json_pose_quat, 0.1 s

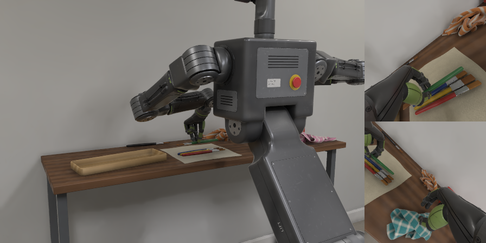R 386 -301 129, 0 0 -100, 99 17 0, 25, tips 15 27 124, 24 66 126, 7 67 125, -10 40 66, -21 39 60. L 453 -6 58, -1 1 -100, -100 -7 1, 7, tips 15 -35 125, 24 -57 125, 7 -56 125, -10 -43 56, -22 -41 51. Base. Camera -835 729 376, 88 -45 -16, -46 -89 0
{"right": {"position": [0.386, -0.301, 0.129], "rotation": [0.003, -0.644, -0.765, -0.001], "gripper": 0.025, "thumb": [0.015, 0.027, 0.124], "index": [0.024, 0.066, 0.126], "middle": [0.007, 0.067, 0.125], "ring": [-0.010, 0.040, 0.066], "little": [-0.021, 0.039, 0.060]}, "left": {"position": [0.453, -0.006, 0.058], "rotation": [0.000, 0.731, -0.682, -0.005], "gripper": 0.007, "thumb": [0.015, -0.035, 0.125], "index": [0.024, -0.057, 0.125], "middle": [0.007, -0.056, 0.125], "ring": [-0.010, -0.043, 0.056], "little": [-0.022, -0.041, 0.051]}, "base": [0.000, 0.000, 0.000]}

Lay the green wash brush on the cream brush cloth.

{"right": {"middle": [0.007, 0.068, 0.125], "ring": [-0.010, 0.041, 0.066]}, "left": {"position": [0.448, -0.017, 0.048], "rotation": [0.001, 0.731, -0.683, -0.005], "gripper": 0.000, "thumb": [0.017, -0.051, 0.120], "index": [0.022, -0.052, 0.123], "middle": [0.006, -0.049, 0.121], "ring": [-0.010, -0.044, 0.055], "little": [-0.021, -0.041, 0.051]}}
